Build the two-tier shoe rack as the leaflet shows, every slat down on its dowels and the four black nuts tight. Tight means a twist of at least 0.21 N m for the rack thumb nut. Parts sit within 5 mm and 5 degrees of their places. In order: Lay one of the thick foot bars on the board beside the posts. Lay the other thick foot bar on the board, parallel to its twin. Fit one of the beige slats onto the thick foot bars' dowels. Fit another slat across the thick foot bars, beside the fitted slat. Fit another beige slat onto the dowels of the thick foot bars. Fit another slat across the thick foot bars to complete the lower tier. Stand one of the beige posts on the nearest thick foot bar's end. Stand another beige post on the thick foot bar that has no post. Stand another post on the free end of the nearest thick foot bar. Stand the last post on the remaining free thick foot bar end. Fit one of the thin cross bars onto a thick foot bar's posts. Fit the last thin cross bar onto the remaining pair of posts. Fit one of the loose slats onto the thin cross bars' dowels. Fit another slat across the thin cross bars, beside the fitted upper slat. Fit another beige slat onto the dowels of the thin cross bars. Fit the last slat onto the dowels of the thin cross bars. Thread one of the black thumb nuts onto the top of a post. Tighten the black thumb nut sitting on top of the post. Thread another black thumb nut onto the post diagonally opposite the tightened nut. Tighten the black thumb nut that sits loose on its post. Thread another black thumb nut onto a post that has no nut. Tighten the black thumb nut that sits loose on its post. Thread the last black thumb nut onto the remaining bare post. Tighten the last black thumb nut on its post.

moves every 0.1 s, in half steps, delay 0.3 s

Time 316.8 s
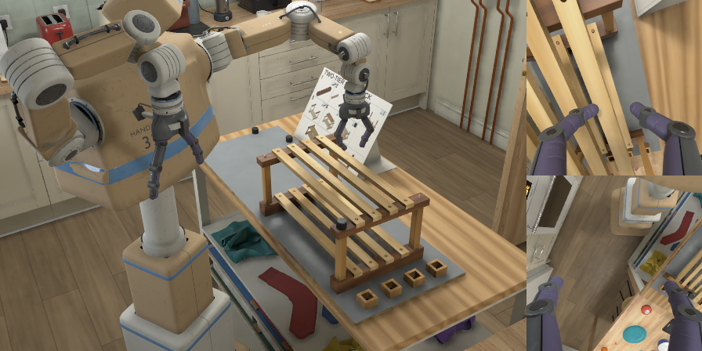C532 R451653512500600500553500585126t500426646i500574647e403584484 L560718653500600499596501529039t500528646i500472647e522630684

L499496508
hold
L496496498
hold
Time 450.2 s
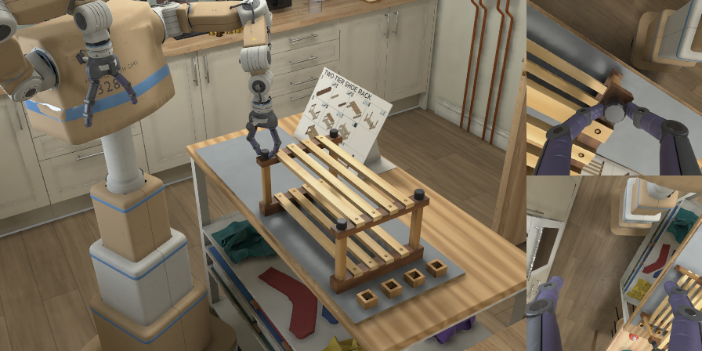C532 R399653593500600500561500580126t500426646i500574647e349584570 L492724656500600500412500547021t500520645i500482646e488631704

L496496502500612500500e492480486
L496496502500612500500
L498496502500610500500
L498496502500612500500e496494492
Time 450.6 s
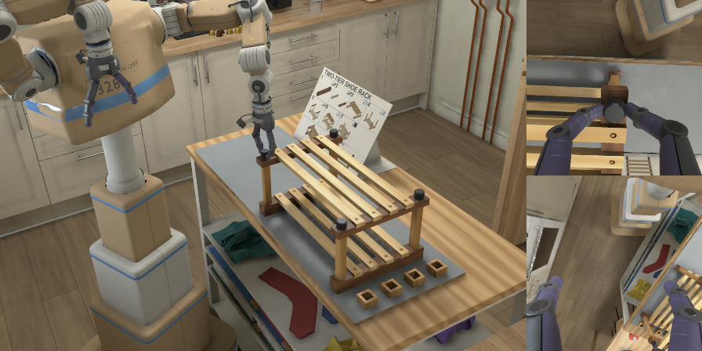C532 R399653593500600500561500580126t500426646i500574647e349584570 L492724656500600500455500589021t500519645i500482646e487628703

L498496502500614500500t500480492i500529487e498502494
L498496502500616500500
L498496502500616500500i500528487e498502494
L496496502500614500500t500481492e500506496
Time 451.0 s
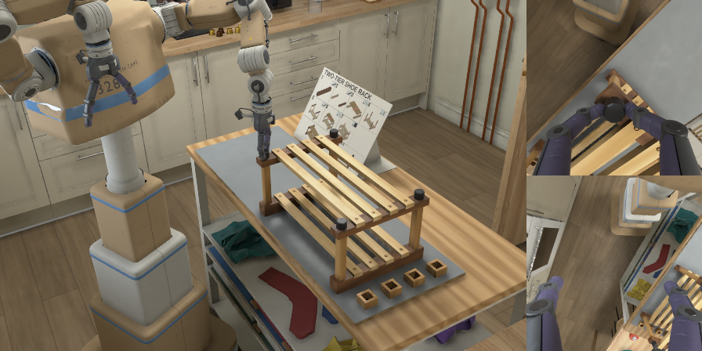C532 R399653593500600500561500580126t500426646i500574647e349584570 L492724656500600500533500594021t500519645i500482646e486625702

L496496502500614500500t500482493i500527488e500508496
L498496502500612500500t500483494i500525489
L498496502500612498500e498500494
L498496502500612498500t500484494i500524490e500506496
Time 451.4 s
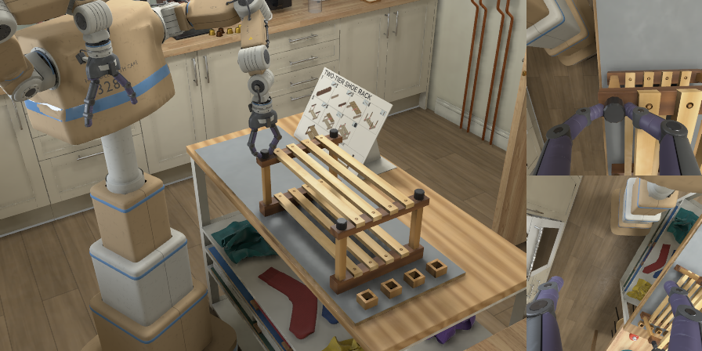C532 R399653593500600500561500580126t500426646i500574647e349584570 L492724656500600500592500539021t500519645i500481646e486625702

L496498502500610500500t500485494i500522491
L498496500500612500500t500486495i500521492e498500496
L498496500500612500500t500487495i500520492
L498498502500612500500i500519492e500506496
